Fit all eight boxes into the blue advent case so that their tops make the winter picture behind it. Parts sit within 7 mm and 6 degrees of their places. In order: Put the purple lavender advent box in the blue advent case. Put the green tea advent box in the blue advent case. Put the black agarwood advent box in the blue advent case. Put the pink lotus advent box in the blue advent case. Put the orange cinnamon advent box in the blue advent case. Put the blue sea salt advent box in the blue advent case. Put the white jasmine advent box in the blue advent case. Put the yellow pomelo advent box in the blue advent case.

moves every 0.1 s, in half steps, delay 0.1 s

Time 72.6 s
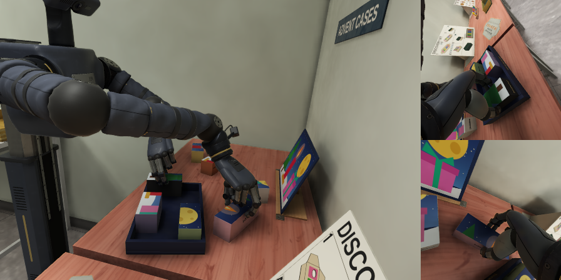C518 R525590394500600500579500439049t515513625i524577625m506578625r490540566l478540559e447522355 L471587423532595502494500600046t515485624i524424625m507424625r490457556l478458551e463564522

Rt500500499i500499500 L497506500
Rt500504500i499496500m500497500r500500499
Rt500509499i499494499m500495499r500500497l501500498
Rt500512499i499494499m500494499 Lt499489499m499506498
Rm500496499r500500497l501501497
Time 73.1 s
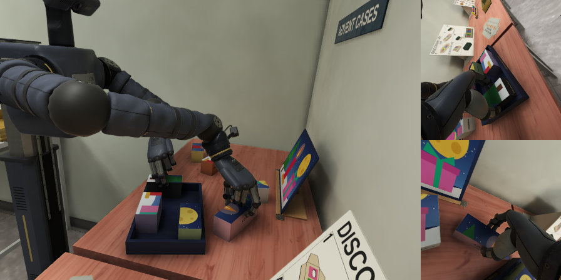C518 R525590394500600500579500439047t515514624i524576625m506577625r490540564l479540558e447522355 L471588423532595502494500600046t515485624i524424625m506424625r490457556l478458551e462564522

R499488498t501512498i500493499m500494499r500500497
R499472498r500500497l500500498
R500446500r500500497l500500498
R498426501r500500497l500500498
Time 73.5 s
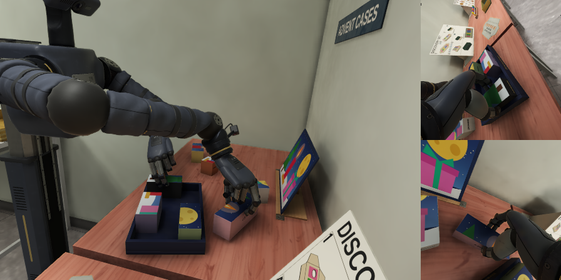C518 R525586394500600500579500439046t515515624i524576625m506576625r491540561l479540555e447520354 L471588423531595502494500600046t515485624i523424625m506424625r490457556l478458551e462564522

R498426501
R498440501r500501498l500501498
R500466500
R500488500
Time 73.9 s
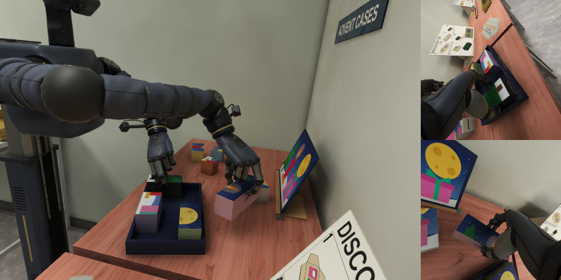C518 R525572394501600500579499439046t515515624i524576625m506576625r491540558l479541553e446515354 L471588423531595502494500600046t515485624i523424625m506424625r490457556l478458551e462564522

Rr499501499l500501498
hold
Lt500491499i500504500m500504499
Rt501512499r500502499 Lt500497500i500501500m500501500
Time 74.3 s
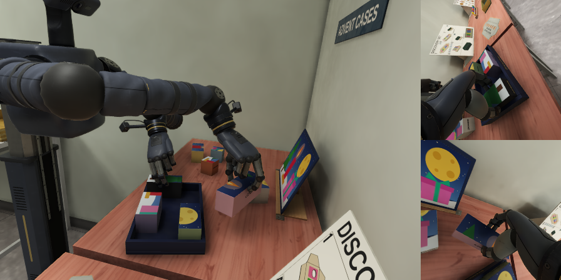C518 R525572394500600500579500439046t515515624i524576625m506576625r490541557l478542551e446515354 L471588423531595502494500600046t515485624i523424625m506424625r490457556l478458551e462564522

Lt500501500i500499500m500499500
L498494501t500502500i500498500m500498500
L498488501t500503500i500497500m500497500
L500470500t500504500i500496500m500496500
